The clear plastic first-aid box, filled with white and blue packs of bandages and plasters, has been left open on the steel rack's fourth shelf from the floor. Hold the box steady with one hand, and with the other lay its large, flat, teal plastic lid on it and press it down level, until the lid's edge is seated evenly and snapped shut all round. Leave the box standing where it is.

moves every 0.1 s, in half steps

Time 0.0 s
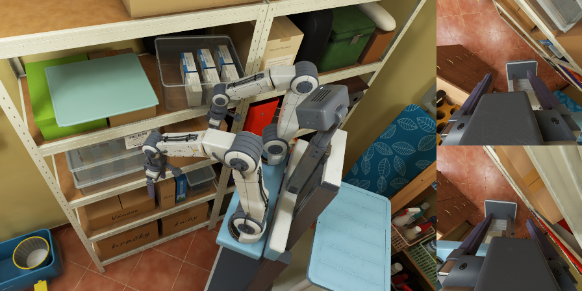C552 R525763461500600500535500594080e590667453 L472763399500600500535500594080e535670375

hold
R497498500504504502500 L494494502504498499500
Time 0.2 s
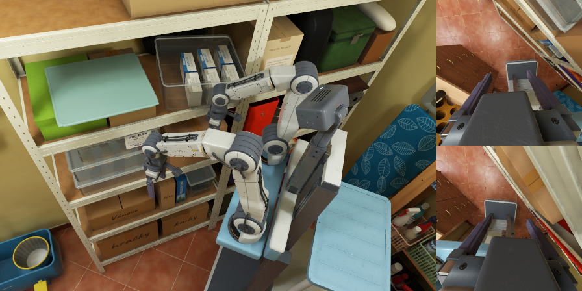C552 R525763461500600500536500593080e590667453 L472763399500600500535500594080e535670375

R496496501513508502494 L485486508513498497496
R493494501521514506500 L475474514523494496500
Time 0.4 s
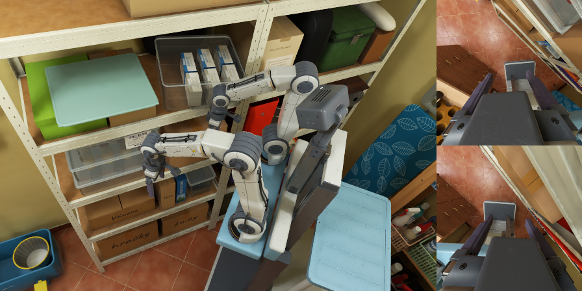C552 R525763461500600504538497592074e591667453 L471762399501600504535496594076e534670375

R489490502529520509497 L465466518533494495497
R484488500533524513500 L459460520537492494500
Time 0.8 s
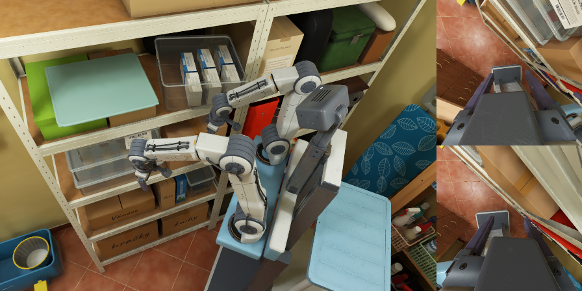C552 R522761461494597523550483585067e592667454 L464756402504597524530476592070e531671373

R472482498536522519497 L455454518541492495500
R470480497535522522500 L456456517543492494500
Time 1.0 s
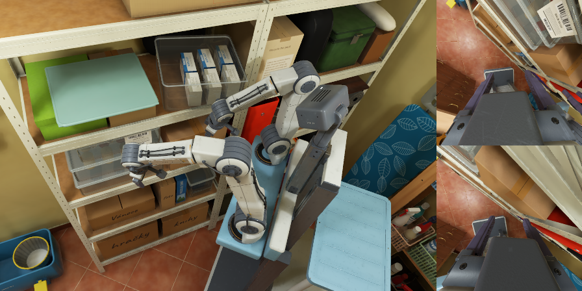C552 R520760461491594534556477580064e590667454 L461752404504593536527465589070e528672371

R469478495535522525496 L458456516543492494495
R469476495535520528500 L459458514543492494500
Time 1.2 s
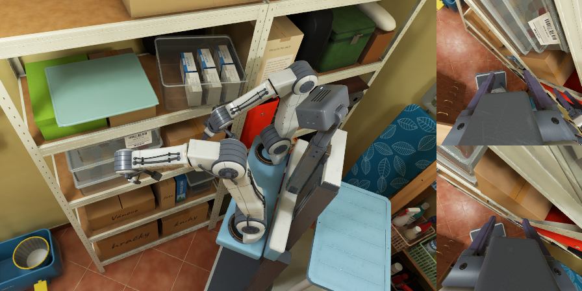C552 R517758461487589544563473573060e588667454 L457748405505588547525453585065e525673370

R469474495535520528497 L459458514540492494497
R472474498535518528500 L459458514540492494500
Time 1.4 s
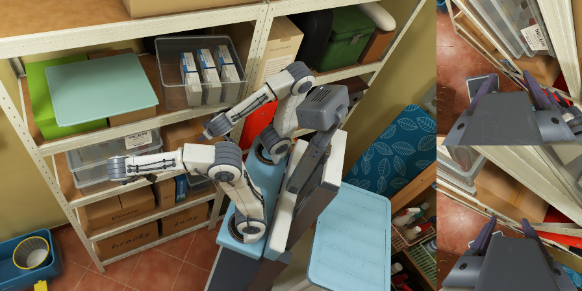C552 R515756460483583553569471567057e585667452 L454745406505582557522444580062e522674368

R476472497535518528497 L461458516542492493497
R480472499535518531500 L461458516542492493500
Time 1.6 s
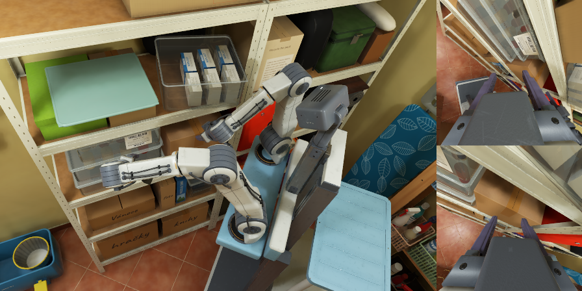C552 R513754460479575562574470560054e582667450 L450742408506575566519434573059e519675367

R483468499535518531496 L459458517542492493500
R487468501535516531500 L459458517542490493500
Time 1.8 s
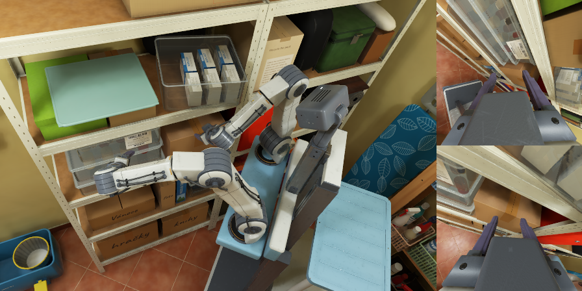C552 R511751460476567571580471554050e579668448 L447738409506566575516426565059e515677365

R490466501535516531497 L458456516542490493495
R496464501533514532500 L459454514540490494500
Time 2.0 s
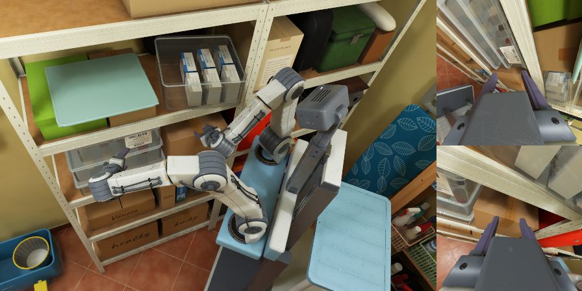C552 R511748460474557578584474547047e576668445 L444735410505557582512418556054e512679364

R500462503533516532496 L459454514540492494497
R507460505533514532500 L458454516542492493500
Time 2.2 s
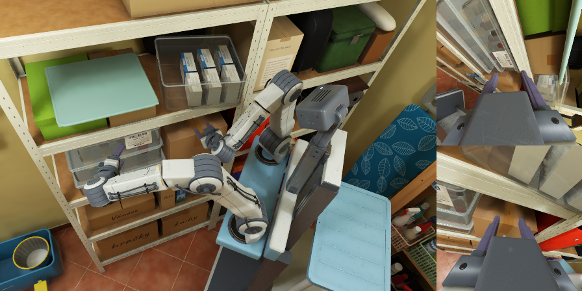C552 R511745460473547584588477541043e574669443 L440731412504547588510412547051e509681363

R511458506533514532497 L457452514543492494500
R515454505533514532500 L455452513543492494500
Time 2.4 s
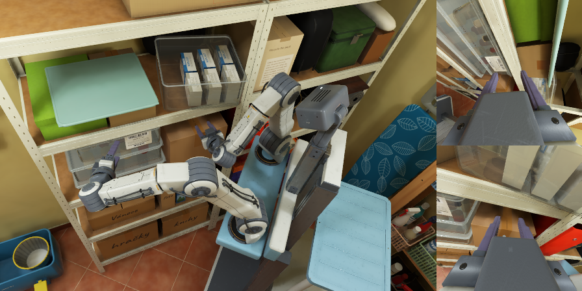C552 R512742461472536589592482536040e572670440 L437727413502536593507407536051e506683362

R521452506533514532496 L455448510543490494495
R527452506535514531500 L454450511542490493500
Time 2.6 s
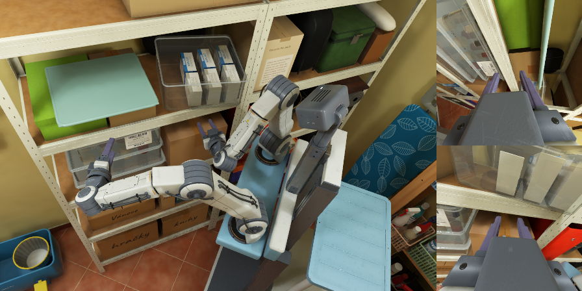C552 R513738461473525593594487530036e570670438 L433723414500525597504403525046e503686361

R529450506535514531500 L454448508540492494500
R532452506532512528500 L458452507539492495500
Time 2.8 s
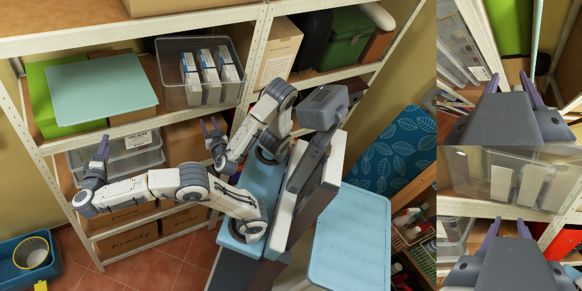C552 R516734462475514596596493526036e569671435 L429718415499514599502401514046e501688360

R531456505528510526500 L461456505534494496500
R524468503522508518500 L473468503524494497500
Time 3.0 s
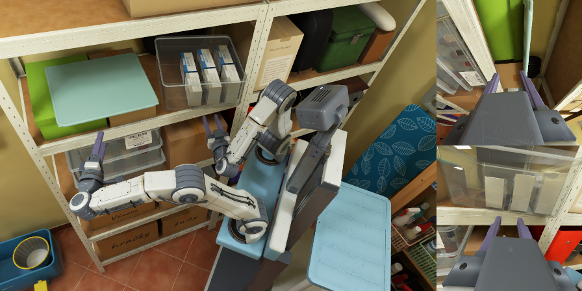C552 R518730462477504597597498523036e568672434 L426715415497504600501400504046e498690360

R514482501512504511497 L484482500514498498497
R506492500505502503497 L494492500507498499497
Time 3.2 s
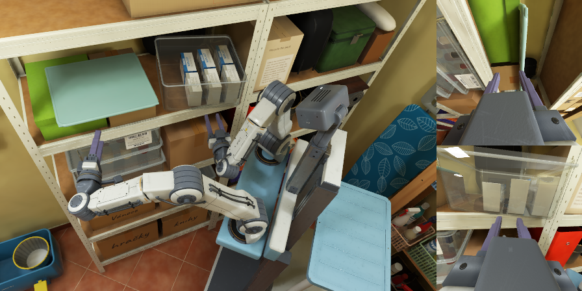C552 R519729462478500598598500522033e567672433 L425713415496500600500400500043e497691360

hold
hold
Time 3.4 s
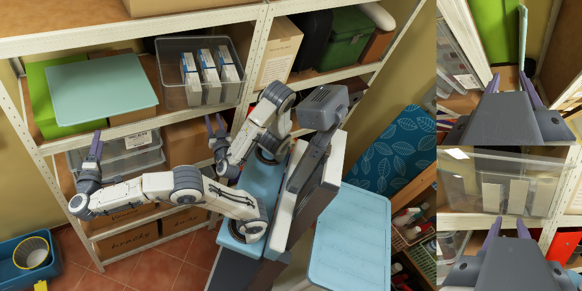C552 R520728462478500598598500522033e567672433 L425713415496500600500400500043e497692360

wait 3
L500498500
R500488500e500488500 L500488500e500488500
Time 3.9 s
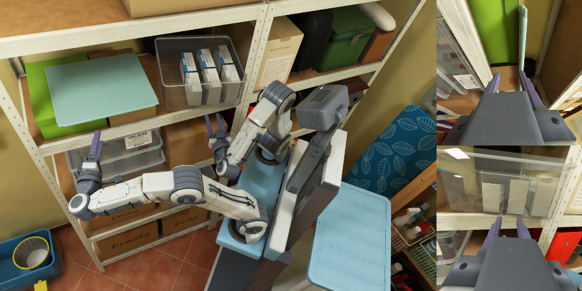C552 R519728462479500598598500521033e567672433 L425713415496500600500400500043e497691360

R500472500e500472500 L500472500e500472500
R500454500e501456501 L501454501e500456500
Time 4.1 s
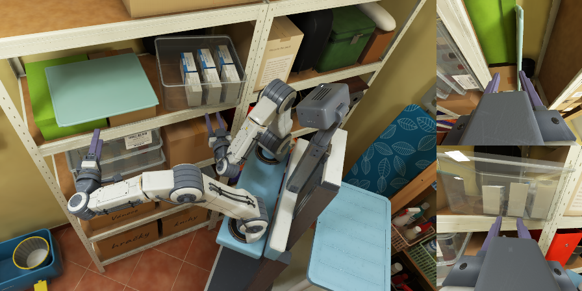C552 R519726462479500598598500521033e567671433 L425711415496500600500400500043e497690360

R501448501e500448500 L501448501e500448500
R500454500e499452499 L500454500e499452501
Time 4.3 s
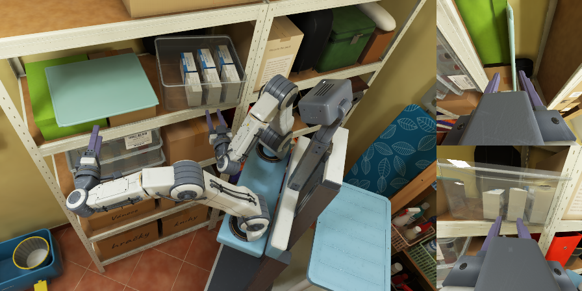C552 R519721462478500598598500522033e567667433 L425706415496500600500400500043e497686360

Re497468497 L500472500
R500488500
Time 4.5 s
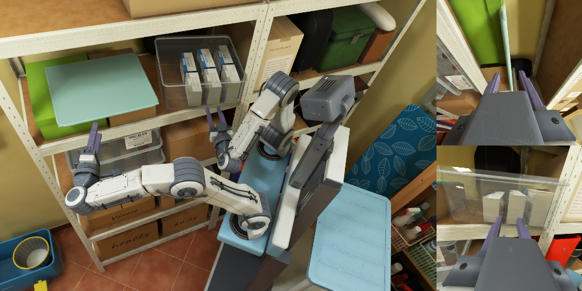C552 R520719462479500598598500521033e567663433 L425704415496500600500400500043e497682360

hold
hold
hold
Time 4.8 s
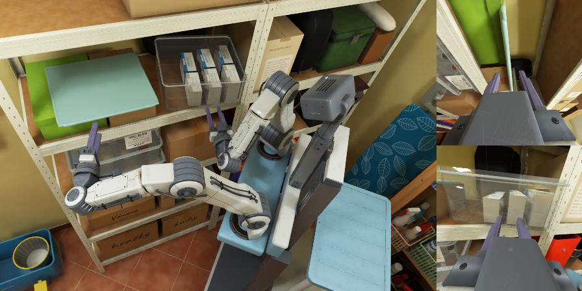C552 R519719462479500598598500521033e567663433 L425704415496500600500400500043e497682360

hold
hold
R496500514 L496498514
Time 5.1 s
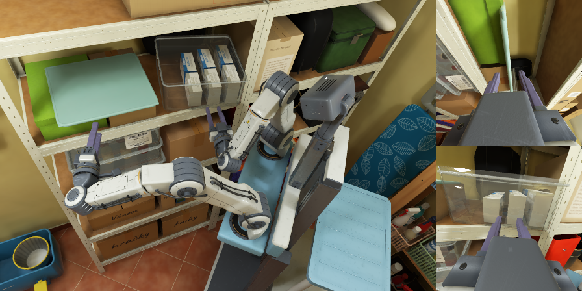C552 R519719462478500598598500522033e567663433 L425704415496500600500400500043e497682360

R493498528 L491498529
R489498545 L486500547
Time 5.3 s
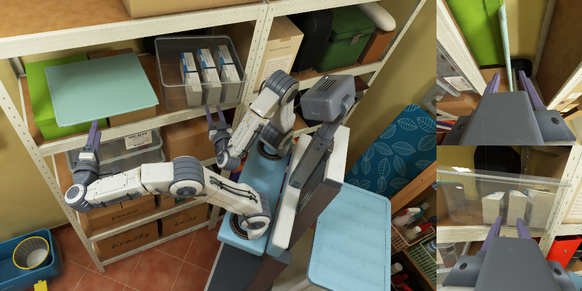C552 R519719465479500598598500521033e567662434 L424704418496500600500400500043e497682361

R487498549 L482500558
R490500543 L482500564
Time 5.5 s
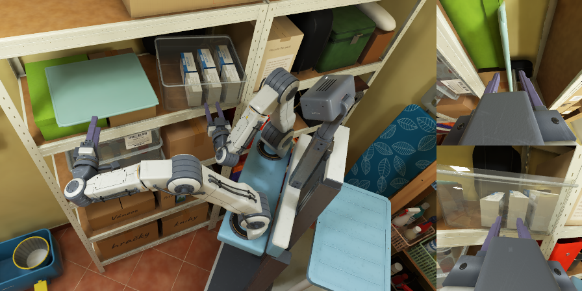C552 R518719469479500598598500521033e567662436 L422704422496500600500400500043e496683363

R492500534 L483500566
R496500522 L487500557
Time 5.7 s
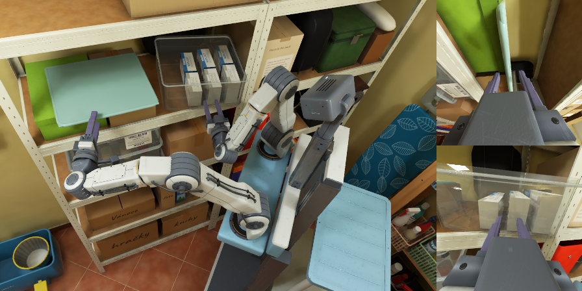C552 R517719472479500598598500521033e567662437 L421704428496500600500400500043e495684365

R496500514 L490498543500500500500
R495500510500502500500 L494498529
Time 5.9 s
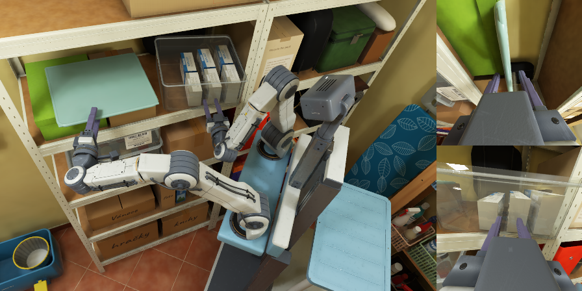C552 R517719473479500598598500521033e567661438 L420704431496500600500400500043e494685367

R491500508 L496500517500500500460
R485500508500504500500 L498500510500500500460
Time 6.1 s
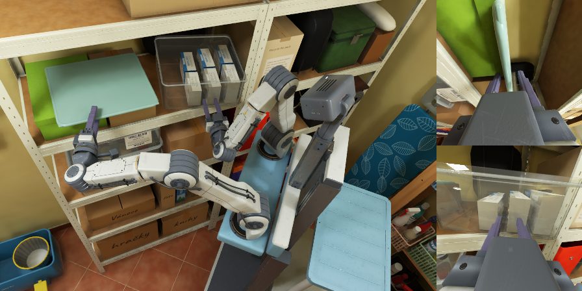C552 R516719473479500598598500521033e567662438 L420704433496500600500400500023e493685368

R483500507500506500500 L498500504500500500461
R483500507500506500500
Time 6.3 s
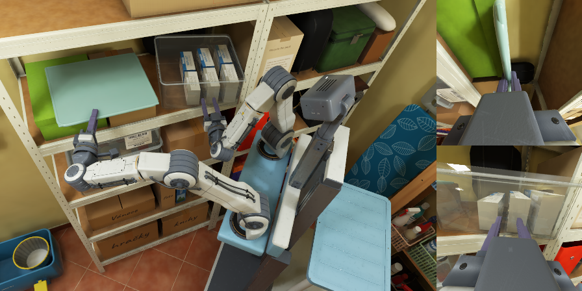C552 R515719474481500598598500519033e565662438 L420704433496500600500400500007e493685368

R486500505
R491500505500502500500
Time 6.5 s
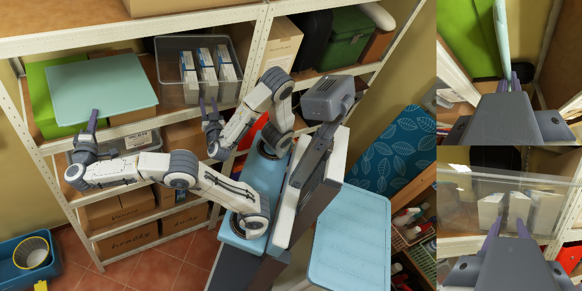C552 R513719474483500598598499517033e564662438 L420704433496500600500400500007e493685368

L500500500500500500500
R499500501
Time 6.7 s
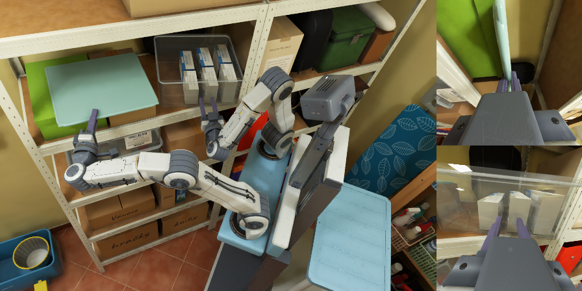C552 R513719474483500599599500517033e564663437 L420704433496500600500400500007e493685368

hold
hold
L500478500
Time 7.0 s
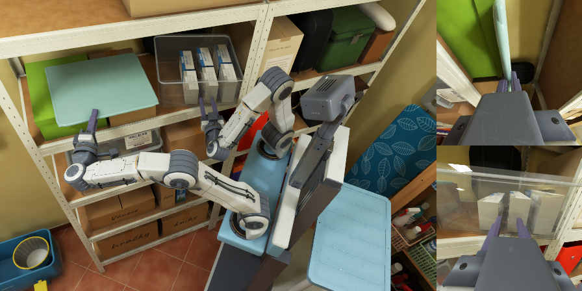C552 R513719474483500599599500517033e564663437 L420704433496500600500400500007e493685368

L501454501
L508416503
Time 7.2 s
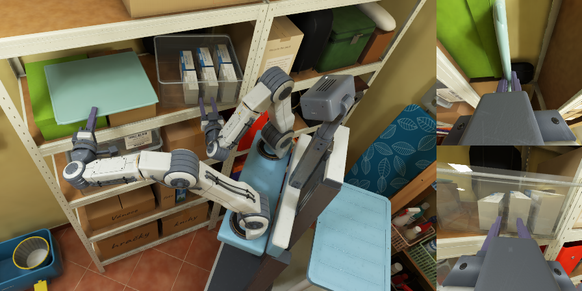C552 R513719474483500599599500517033e564663437 L420700433496501600500400501007e494685368

L521396508503502500500
L554412525503506500500
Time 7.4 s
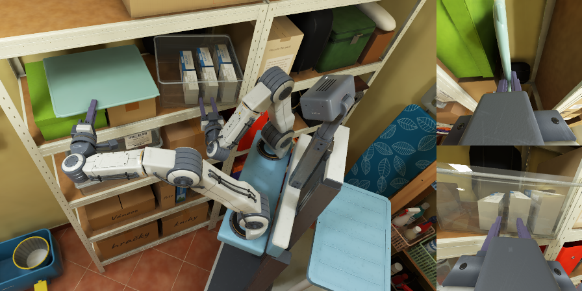C552 R513719474483500598598500517033e564663437 L421691434497501600500400501007e496682368

L590446541503510500500
L616478555503512500500
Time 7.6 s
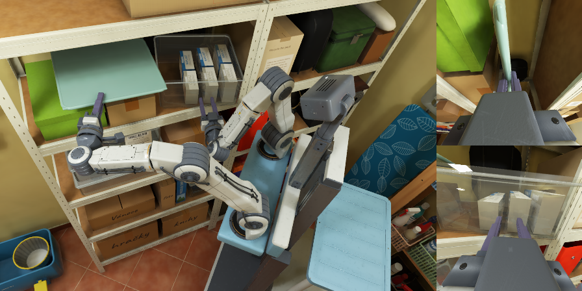C552 R513719474483500598598500517033e564663437 L429687437499500600500400500007e500678369

L627492559503514500500
L628500560501514501500
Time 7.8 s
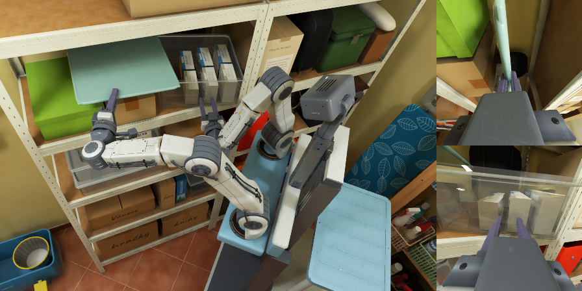C552 R513719474483500599599500517033e564663437 L439687443503500600500400500007e507673371

L630504559501516501500
L629506562500516500500
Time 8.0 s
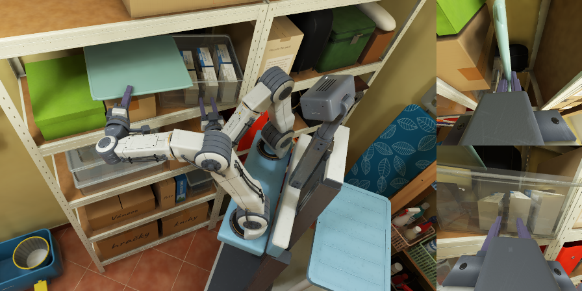C552 R513719474483500599599500517033e564663437 L450687448507500600500400500007e514668373

L629506562501514499500
L629506562501514499500
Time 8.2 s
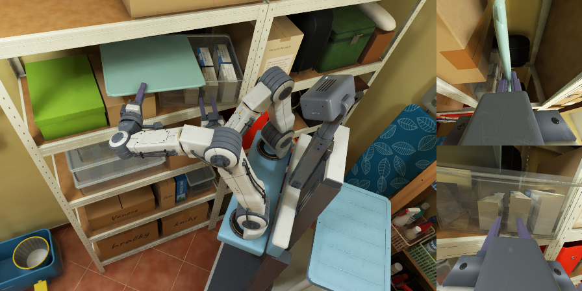C552 R513719474483500599599500517033e564663437 L461688453511500599500400500007e520665374

L629506562503514500500
L628506560501514501500
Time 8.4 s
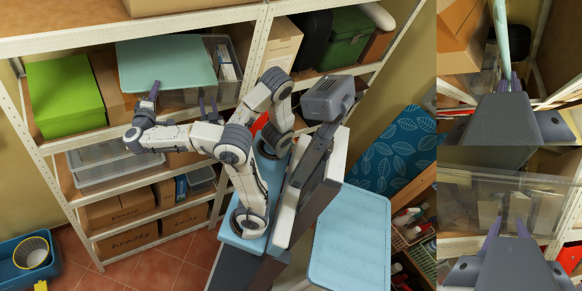C552 R513719474483500599599500517033e564663437 L471688458515500599500400500007e526663375

L625506560500514500500
L617508554500512500500
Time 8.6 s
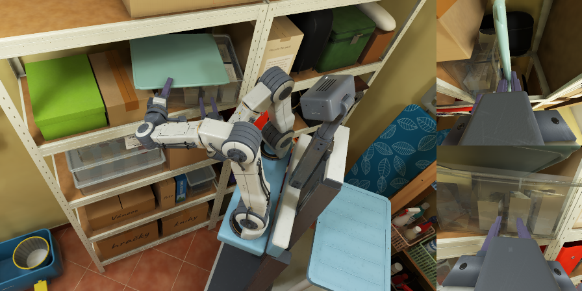C552 R513719474483500599599500517033e564663437 L482689463518500598500400500007e532661376

L603512548
L580514536503506500500
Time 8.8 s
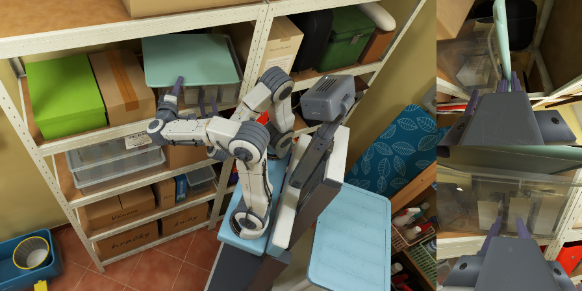C552 R513719474483500599599500517033e564663437 L490690467520500598500400500007e537660376

L559512525
L536508514
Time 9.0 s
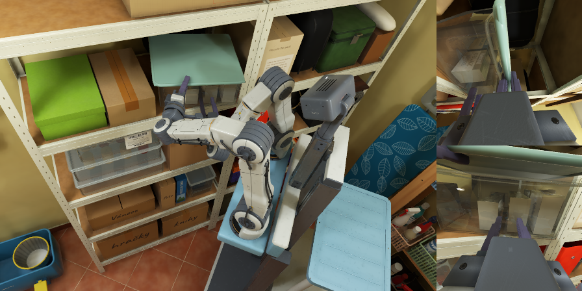C552 R513719474483500599599500517033e564663437 L495691469521500598500400500007e539659376

hold
hold
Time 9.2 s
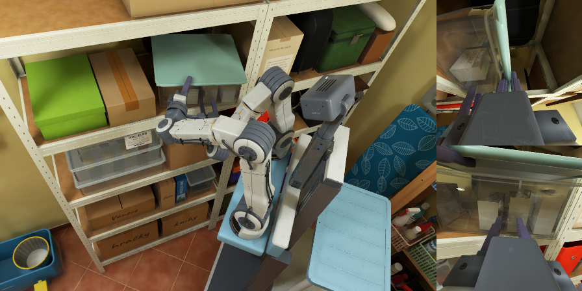C552 R513719474483500598598500517033e564663437 L496692469522500598501400500007e540659375

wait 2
L506502500
L510506502
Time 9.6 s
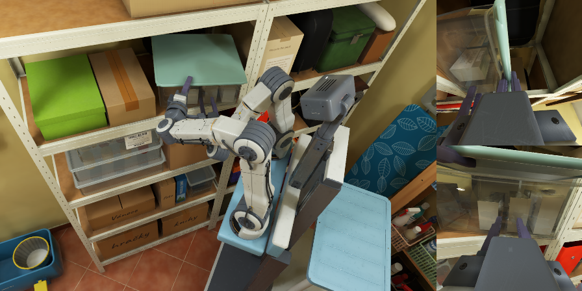C552 R513719474483500598598500517033e564663437 L496692469522500598500400500007e540659375

L511508501
L507508502
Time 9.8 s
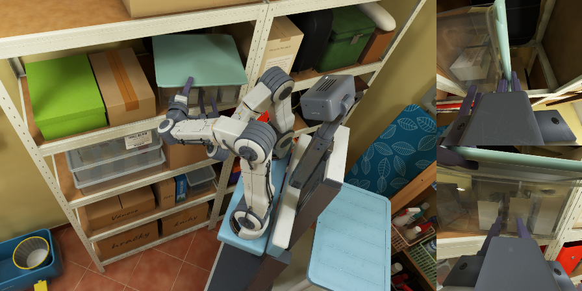C552 R513719474483500598598500517033e564663437 L497693470521500598500400500007e540659375

hold
L501504501500500500523
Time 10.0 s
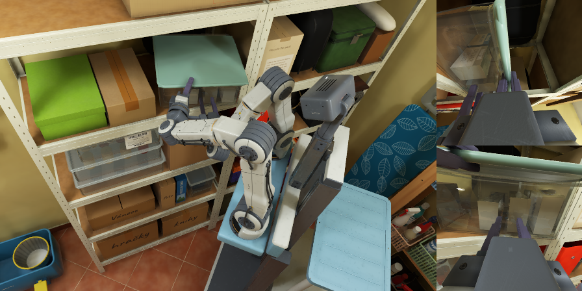C552 R513719474483500598598500517033e564663437 L498693470521500598500400500007e540659375

hold
hold
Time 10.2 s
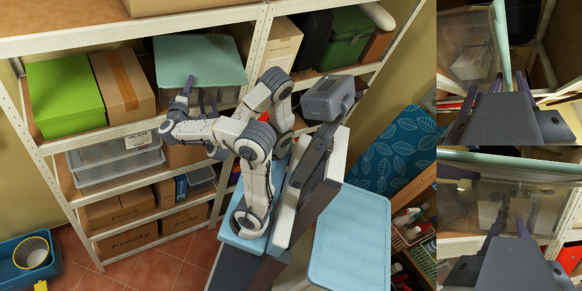C552 R513719474483500598598500517033e564663437 L498693470521500598500400500030e540659376

hold
L503502497
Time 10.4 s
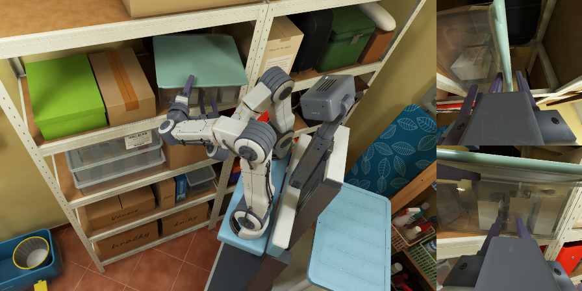C552 R513719474483500598598500517033e564663437 L498693470521500598500400500030e540659376

L515502481494504502500
L534500462487510503500
